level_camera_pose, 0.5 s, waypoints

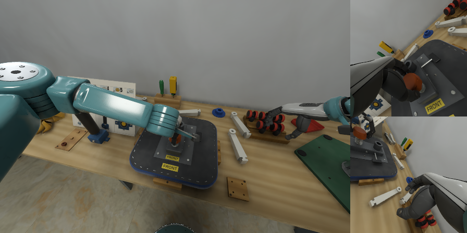R 378 328 275, 0 100 0, -38 0 92, 54, tips 15 12 124, 24 81 126, 7 82 125. L 1 399 299, -1 100 0, -15 0 -99, 48, tips 15 -15 124, 23 -78 125, 6 -78 125. Base. Camera 1339, 0 69 72, 100 0 0
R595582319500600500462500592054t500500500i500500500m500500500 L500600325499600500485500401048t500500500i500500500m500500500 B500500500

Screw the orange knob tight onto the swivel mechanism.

L500600324500600500412500452033t500488499i500505500m500506499
